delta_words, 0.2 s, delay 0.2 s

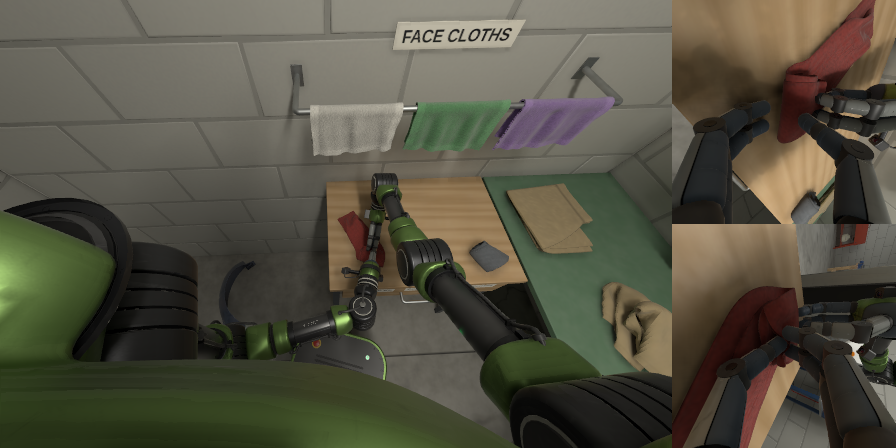R 131 803 364, -17 51 -84, -10 -86 -50, 0, tips 0 -5 146, 12 7 147, -12 6 148. L 119 800 294, 15 80 57, 22 -59 78, 31, tips 0 24 146, 12 -23 147, -12 -24 147. Base. Head 14 60. Camera 1637, 0 87 50, 100 0 0

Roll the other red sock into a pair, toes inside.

R right 1 away 5 ccw 1 tipright 1t500529482i500477488m500477487 L right 5 down 7 away 18 tipnear 3 tipleft 1 close 1t500500500i500500500m500500501 B500500500
